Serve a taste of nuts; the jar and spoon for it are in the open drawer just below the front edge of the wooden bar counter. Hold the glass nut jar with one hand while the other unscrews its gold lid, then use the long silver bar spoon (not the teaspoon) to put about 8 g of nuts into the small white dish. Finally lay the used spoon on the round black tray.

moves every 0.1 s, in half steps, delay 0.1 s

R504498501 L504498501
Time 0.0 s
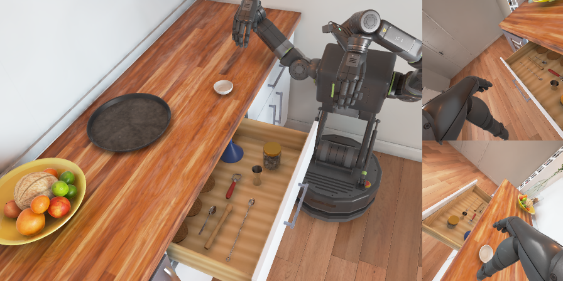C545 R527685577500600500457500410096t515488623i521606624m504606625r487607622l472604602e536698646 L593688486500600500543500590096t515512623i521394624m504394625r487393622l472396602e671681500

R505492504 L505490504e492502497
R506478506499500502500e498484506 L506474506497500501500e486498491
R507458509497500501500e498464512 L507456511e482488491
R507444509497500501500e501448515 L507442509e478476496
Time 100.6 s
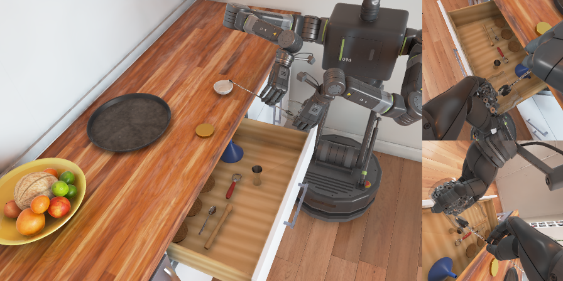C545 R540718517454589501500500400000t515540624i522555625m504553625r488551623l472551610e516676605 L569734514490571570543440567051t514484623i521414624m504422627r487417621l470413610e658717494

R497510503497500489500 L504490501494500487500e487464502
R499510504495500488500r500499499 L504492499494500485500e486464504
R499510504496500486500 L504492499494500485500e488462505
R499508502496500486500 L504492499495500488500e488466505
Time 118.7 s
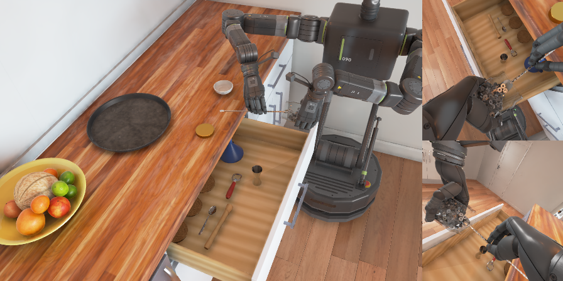C545 R535730519521596482494483402000t516540624i520555625m504552624r488549622l472551610e513695628 L570734514503575566532437571051t514484623i521414624m504422627r487417621l470413610e653704495

hold
hold
hold
hold
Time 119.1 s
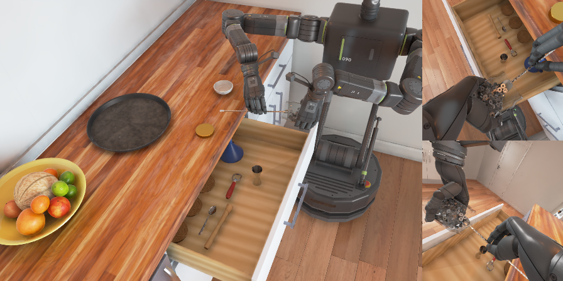C545 R535730519521596482494483402000t516540624i520555625m504552624r488549622l472551610e513695628 L570734514503575566532437571051t514484623i521414624m504422627r487417621l470413610e653704495

hold
hold
hold
Rt499519492i500488496m500497499r500498499
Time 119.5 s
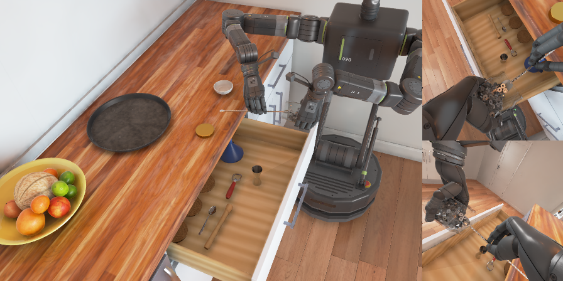C545 R535730519521596482494483402000t516540624i520555625m504552624r488549622l472551610e513695628 L570734514503575566532437571051t514484623i521414624m504422627r487417621l470413610e653704495

hold
hold
hold
hold
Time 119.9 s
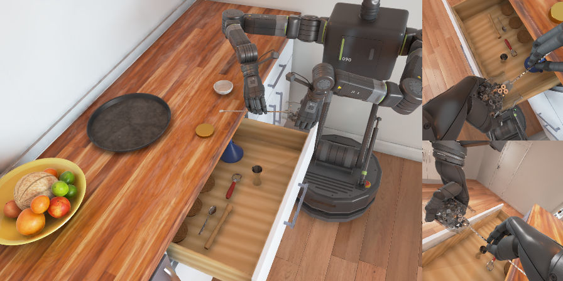C545 R535730519521596482494483402000t516540624i522556626m504553625r488549622l472551610e513695628 L570734514503575566532437571051t514484623i521414624m504422627r487417621l470413610e653704495

hold
hold
hold
hold
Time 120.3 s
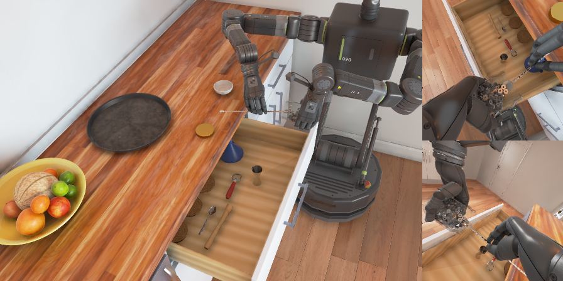C545 R535730519521596482494483402000t516540624i522556626m504553625r488549622l472551610e513695628 L570734514503575566532437571051t514484623i521414624m504422627r487417621l470413610e653704495

hold
hold
hold
hold
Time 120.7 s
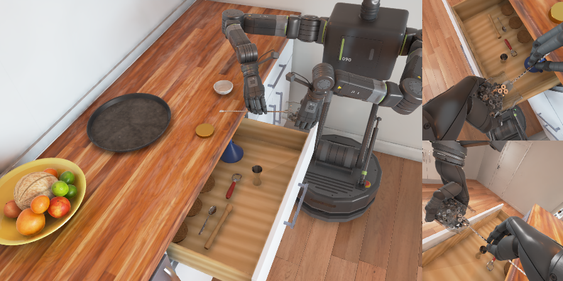C545 R535730519521596482494483402000t516540624i522556626m504553625r488549622l472551610e513695628 L570734514503575566532437571051t514484623i521414624m504422627r487417621l470413610e653704495

hold
hold
hold
hold
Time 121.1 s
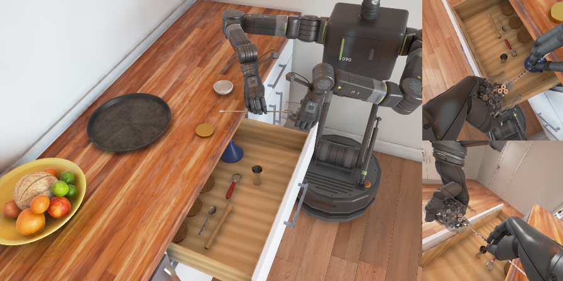C545 R535730519521596482494483402000t516540624i522556626m504553625r488549622l472551610e513695628 L570734514503575566532437571051t514484623i521414624m504422627r487417621l470413610e653704495

hold
hold
hold
hold
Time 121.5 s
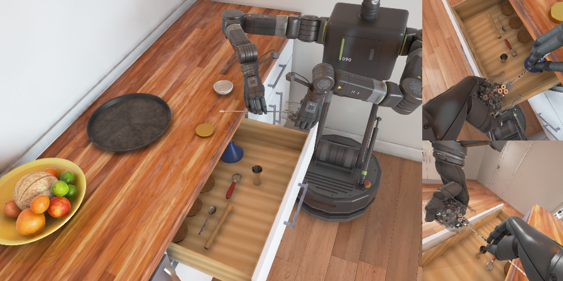C545 R535730519521596482494483402000t516540624i522556626m504553625r488549622l472551610e513695628 L570734514503575566532437571051t514484623i521414624m504422627r487417621l470413610e653704495

hold
hold
hold
hold
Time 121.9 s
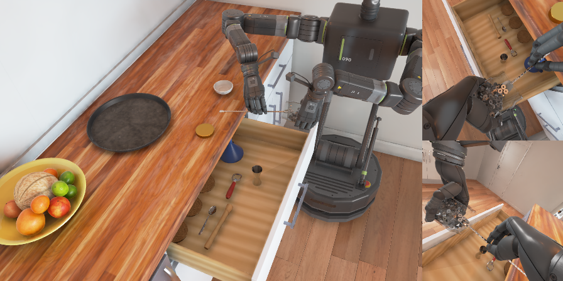C545 R535730519521596482494483402000t516540624i522556626m504553625r488549622l472551610e513695628 L570734514503575566532437571051t514484623i521414624m504422627r487417621l470413610e653704495

Rt499518492i498487494m500496498
hold
hold
hold
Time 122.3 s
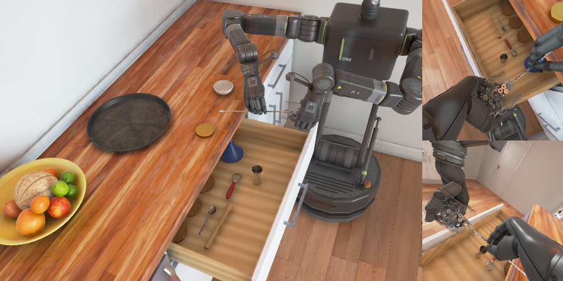C545 R535730519521596482494483402000t515540624i520555625m504553625r488549622l472551610e513695628 L570734514503575566532437571051t514484623i521414624m504422627r487417621l470413610e653704495

Ri501488495
hold
hold
hold
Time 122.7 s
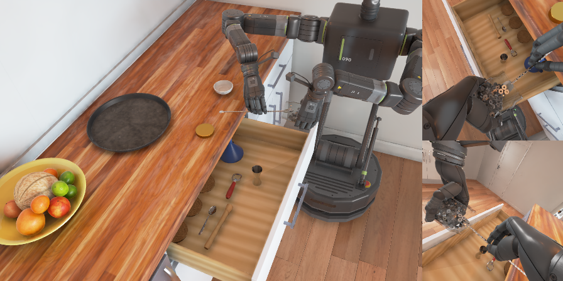C545 R535730519521596482494483402000t515540624i521555625m504553625r488550622l472551610e513695628 L570734514503575566532437571051t514484623i521414624m504422627r487417621l470413610e653704495

hold
hold
hold
hold
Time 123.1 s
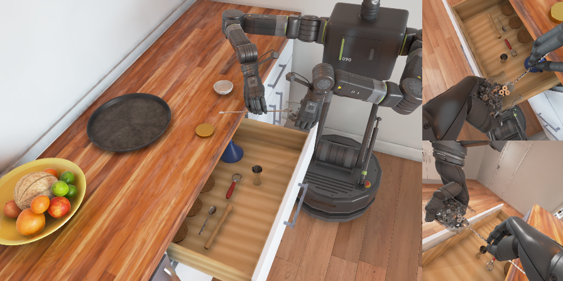C545 R535730519521596482494483402000t515540624i522555625m504553625r487550622l472551610e513695628 L570734514503575566532437571051t514484623i521414624m504422627r487417621l470413610e653704495

hold
hold
hold
hold
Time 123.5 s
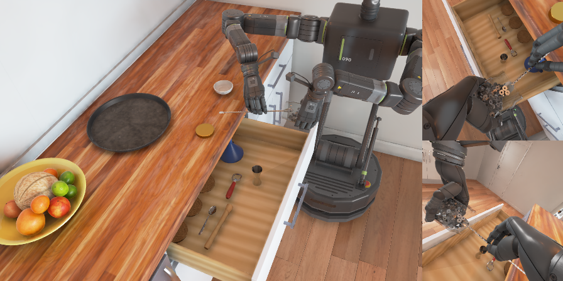C545 R535730519521596482494483402000t515540624i522555625m504553625r487550622l472551610e513695628 L570734514503575566532437571051t514484623i521414624m504422627r487417621l470413610e653704495

hold
hold
hold
hold
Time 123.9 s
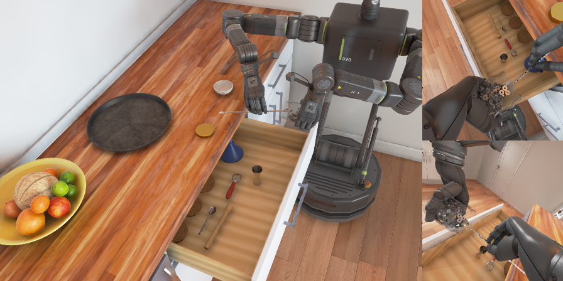C545 R535730519521596482494483402000t515540624i522555625m504553625r487550622l472551610e513695628 L570734514503575566532437571051t514484623i521414624m504422627r487417621l470413610e653704495

hold
Rt501519492i498488495
hold
hold
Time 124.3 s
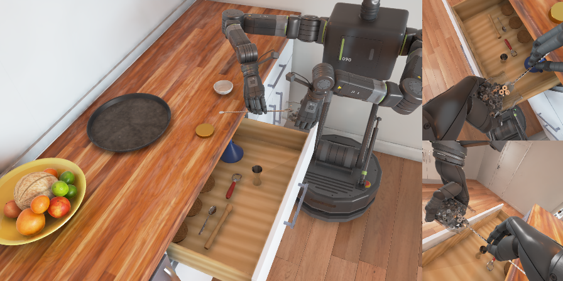C545 R535730519521596482494483402000t515540624i521555625m504553625r488550622l472551610e513695628 L570734514503575566532437571051t514484623i521414624m504422627r487417621l470413610e653704495

hold
hold
hold
hold
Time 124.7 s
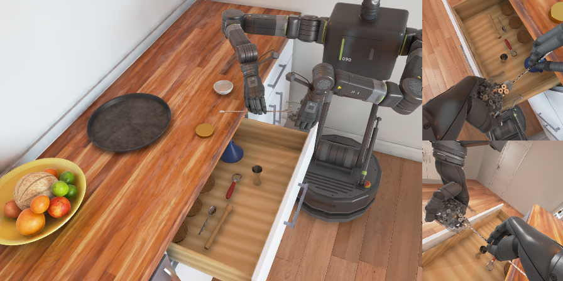C545 R535730519521596482494483402000t515540624i520555625m504553625r488549622l472551610e513695628 L570734514503575566532437571051t514484623i521414624m504422627r487417621l470413610e653704495

hold
hold
hold
hold
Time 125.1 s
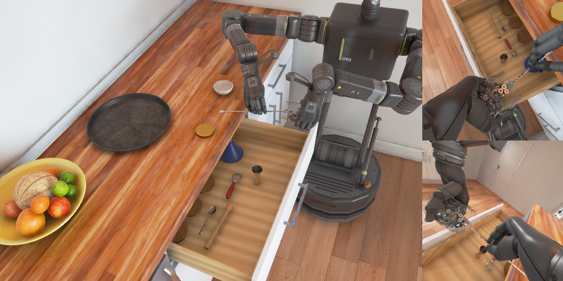C545 R535730519521596482494483402000t515540624i520555625m504553625r488549622l472551610e513695628 L570734514503575566532437571051t514484623i521414624m504422627r487417621l470413610e653704495

hold
R504494501501500503500
R506492502502500507500
R508488501503500511500
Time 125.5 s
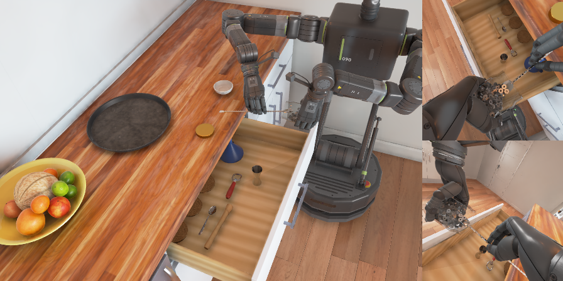C545 R535730519520596483494484402000t515540624i520555625m504553625r488549622l472551610e513695628 L570734514503575566532437571051t514484623i521414624m504422627r487417621l470413610e653704495

R508486501505500518500
R508482501506500521500
R510480501505500523500
R511480499505500523500
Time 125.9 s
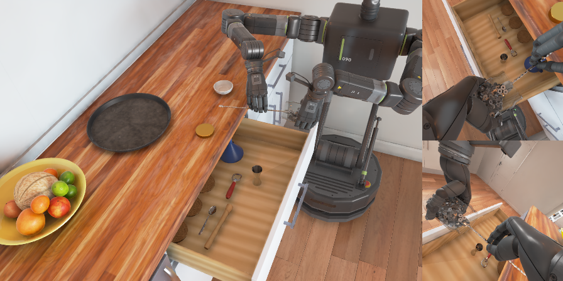C545 R535727519509599486496486401000t515540624i520555625m504553625r488549622l472551610e513693626 L570734514503575566532437571051t514484623i521414624m504422627r487417621l470413610e653704495

R511482499507500523500e501476477
R511482499507500523500e500476479
R511484499505500523500e503474478
R515486499506500521500e501480477
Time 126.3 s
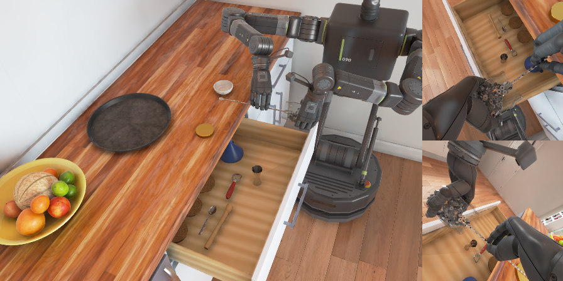C545 R536724518493599490498490401000t515540624i520555625m504553625r488549622l472551610e513689621 L570734513503575566532437571051t514484623i521414624m504422627r487417621l470413610e653704495

R518488497505500518500e502482475
R520492498504500514500
R520496498t500518493
R520498498
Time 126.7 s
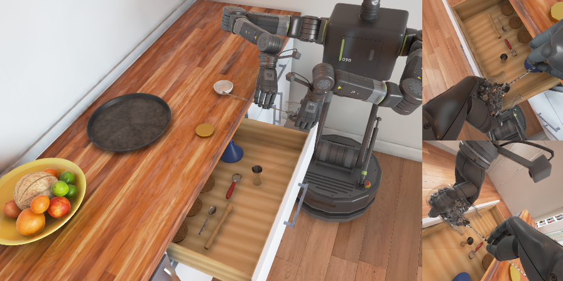C545 R538723518482598493499492400000t515540624i520555625m504553625r488549622l472551610e513685617 L570734513503575566532437571051t514484623i521414624m504422627r487417621l470413610e653704495

R518500497499500497500
R515502499497500495500
R511504499499500491500
R506506500497500489500
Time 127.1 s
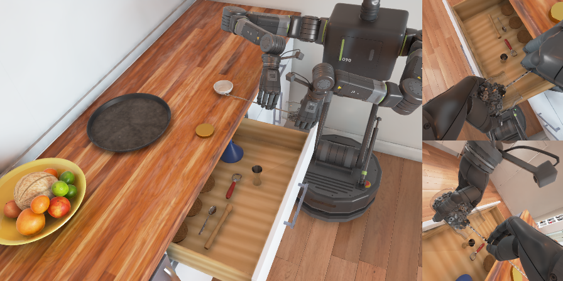C545 R541724517484598492499492400000t515540624i520555625m504553625r488549622l472551610e513685615 L570734514503575566532437571051t514484623i521414624m504422627r487417621l470413610e653704495

R502508501495500484500
R499508504494500481500
R496508505494500481500
R497508503494500481500
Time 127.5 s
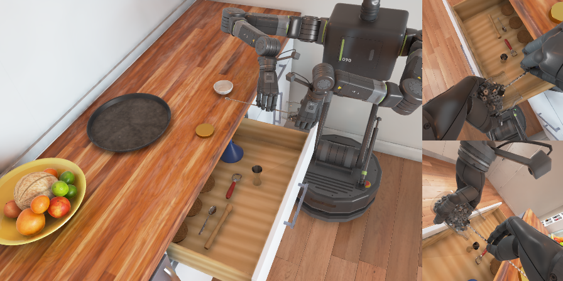C545 R541726517495599489497489401000t515540624i520555625m504553625r488549622l472551610e513687618 L570734513503575566532437571051t514484623i521414624m504422627r487417621l470413610e653704495

R495506503494500479500
R495506503495500477500
R492506504495500477500
R492506506494500481500
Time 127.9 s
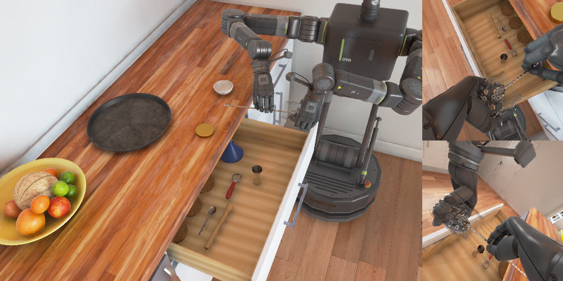C545 R540728517510598485496486401000t515540624i520555625m504553625r488549622l472551610e512691622 L570734513503575566532437571051t514484623i521414624m504422627r487417621l470413610e653704495

R489506507495500484500
R487504506497500489500
R488504505499500491500
R492502504497500495500
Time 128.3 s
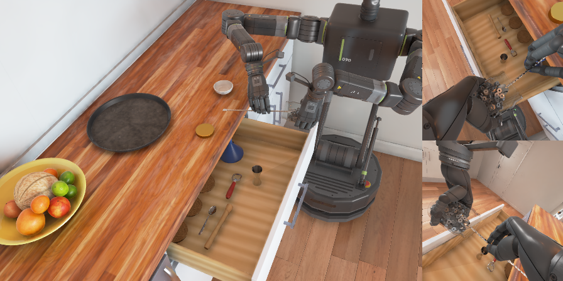C545 R538729518520596483494484402000t515540624i520555625m504553625r488549622l472551610e513694626 L570733514503575566532437571051t514484623i521414624m504422627r487417621l470413610e653704495

R495500503
hold
hold
R504498501
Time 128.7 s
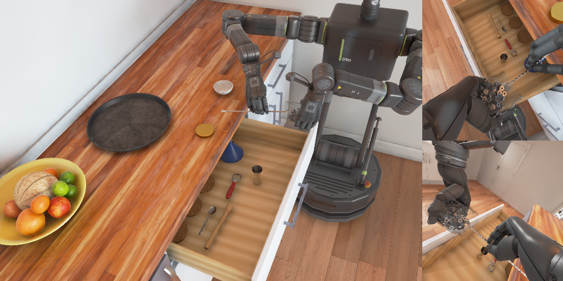C545 R536730518522596482494483402000t515540624i520555625m504553625r488549622l472551610e513695628 L570734514503575566532437571051t514484623i521414624m504422627r487417621l470413610e653704495

hold
hold
hold
hold
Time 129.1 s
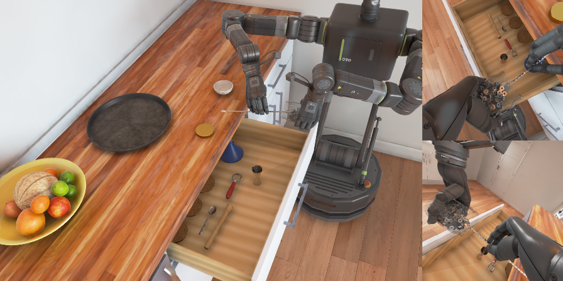C545 R537730518522596482494483402000t515540624i520555625m504553625r488549622l472551610e513695628 L570734513503575566532437571051t514484623i521414624m504422627r487417621l470413610e653704495

hold
hold
hold
hold
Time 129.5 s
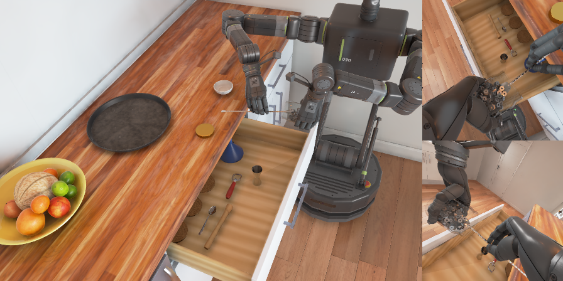C545 R537730518522596482494483402000t515540624i520555625m504553625r488549622l472551610e513695628 L570734513503575566532437571051t514484623i521414624m504422627r487417621l470413610e653704495

hold
hold
hold
hold
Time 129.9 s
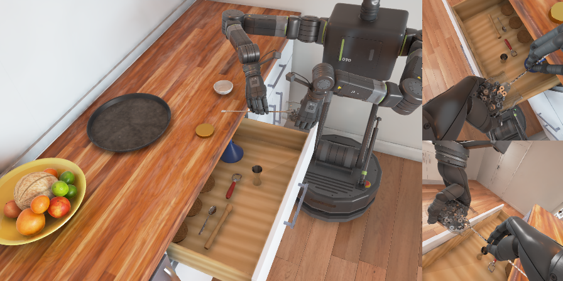C545 R537730518522596482494483402000t515540624i520555625m504553625r488549622l472551610e513695628 L570734514503575566532437571051t514484623i521414624m504422627r487417621l470413610e653704495

hold
hold
hold
hold
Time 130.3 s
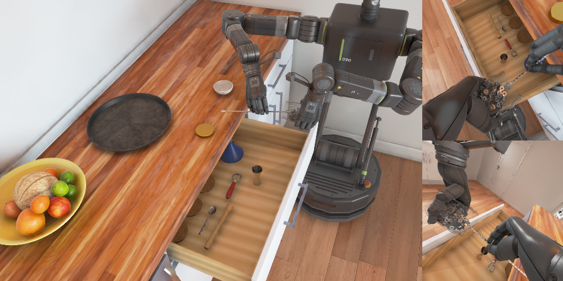C545 R537730518522596482494483402000t515540624i520555625m504553625r488549622l472551610e513695628 L570734514503575566532437571051t514484623i521414624m504422627r487417621l470413610e653704495

hold
hold
hold
hold
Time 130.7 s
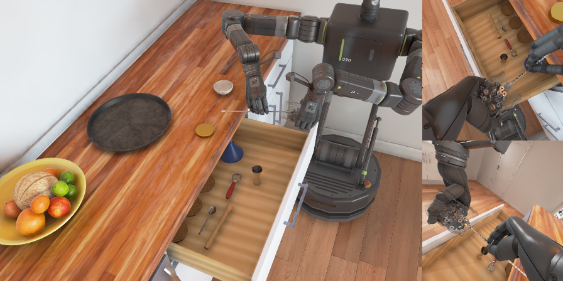C545 R537730518522596482494483402000t515540624i520555625m504553625r488549622l472551610e513695628 L570734514503575566532437571051t514484623i521414624m504422627r487417621l470413610e653704495

hold
hold
hold
hold
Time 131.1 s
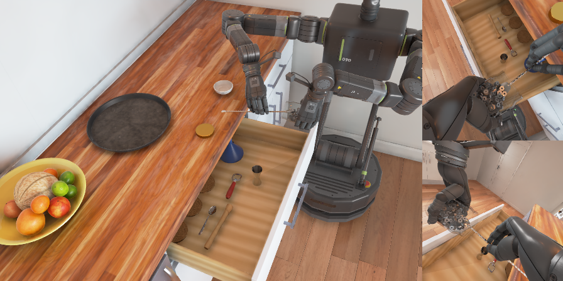C545 R537730518522596482494483402000t515540624i520555625m504553625r488549622l472551610e513695628 L570734514503575566532437571051t514484623i521414624m504422627r487417621l470413610e653704495

hold
hold
hold
hold
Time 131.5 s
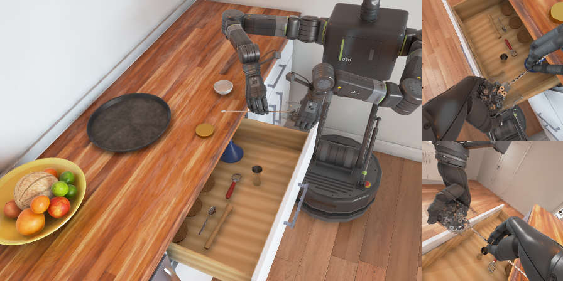C545 R537730518522596482494483402000t515540624i520555625m504553625r488549622l472551610e513695628 L570734514503575566532437571051t514484623i521414624m504422627r487417621l470413610e653704495

hold
hold
hold
hold
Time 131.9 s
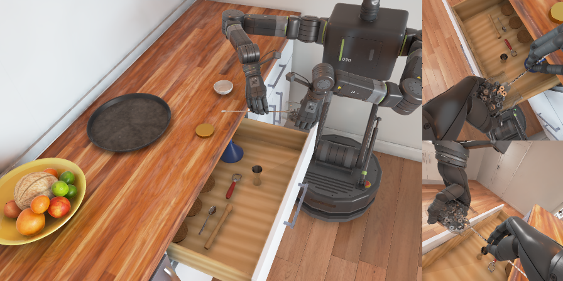C545 R537730518522596482494483402000t515540624i520555625m504553625r488549622l472551610e513695628 L570734514503575566532437571051t514484623i521414624m504422627r487417621l470413610e653704495

hold
hold
hold
hold
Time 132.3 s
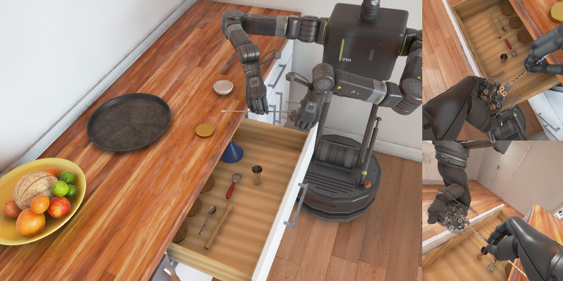C545 R537730518522596482494483402000t515540624i520555625m504553625r488549622l472551610e513695628 L570734514503575566532437571051t514484623i521414624m504422627r487417621l470413610e653704495

hold
hold
hold
hold
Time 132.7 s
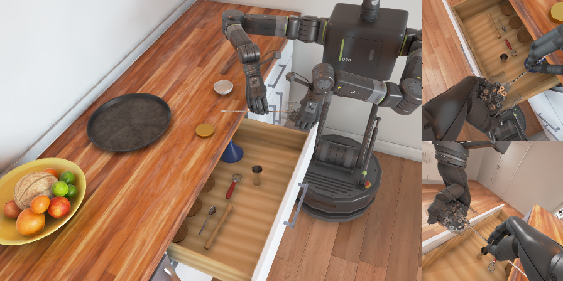C545 R537730518522596482494483402000t515540624i520555625m504553625r488549622l472551610e513695628 L570734514503575566532437571051t514484623i521414624m504422627r487417621l470413610e653704495

hold
hold
hold
hold
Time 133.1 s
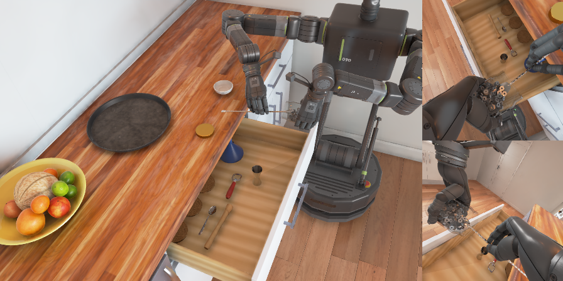C545 R537730518522596482494483402000t515540624i520555625m504553625r488549622l472551610e513695628 L570734514503575566532437571051t514484623i521414624m504422627r487417621l470413610e653704495

hold
hold
hold
hold
